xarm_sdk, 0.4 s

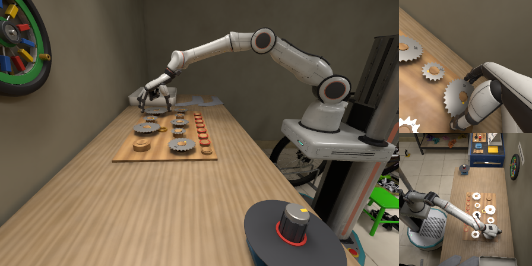R 871 -156 44, 1 1 -100, 98 21 1, 124, tips 21 -6 177, 34 140 179, 9 139 178, -15 61 80, -31 59 72. Base. Camera 611 808 319, 1 -92 -39, -100 -3 3
arm.set_servo_cartesian([871.1, -156.4, 44.2, 179.2, -0.2, 102.0])
arm.set_gripper_position(773)
arm.move_thumb(21.4, -5.7, 176.9)
arm.move_index(33.7, 139.6, 178.7)
arm.move_middle(9.1, 139.4, 178.1)
arm.move_ring(-14.6, 60.7, 79.8)
arm.move_little(-31.1, 59.3, 72.5)
base.move(0.0, 0.0, 0.0)

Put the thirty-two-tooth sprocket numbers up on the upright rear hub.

arm.set_servo_cartesian([869.8, -154.4, 66.8, 179.3, -0.2, 102.0])
arm.set_gripper_position(682)
arm.move_thumb(21.1, 4.0, 178.8)
arm.move_index(33.4, 135.6, 179.6)
arm.move_middle(9.0, 134.3, 178.7)
arm.move_ring(-15.0, 61.3, 79.3)
arm.move_little(-30.4, 59.3, 72.4)
